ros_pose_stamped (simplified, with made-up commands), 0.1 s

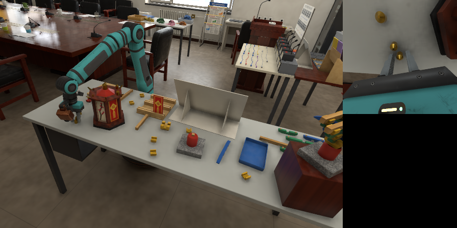R 631 -335 800, 0 0 -100, 0 100 0, 32. Camera 1557 223 1518, -83 0 -56, -5 100 7
pose: {position: {x: 0.6310, y: -0.3353, z: 0.8002}, orientation: {x: 0.001, y: 1.000, z: 0.002, w: 0.001}}
gripper: {position: 0.0316}

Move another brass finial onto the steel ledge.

pose: {position: {x: 0.6319, y: -0.3361, z: 0.8427}, orientation: {x: -0.025, y: 1.000, z: 0.003, w: 0.001}}
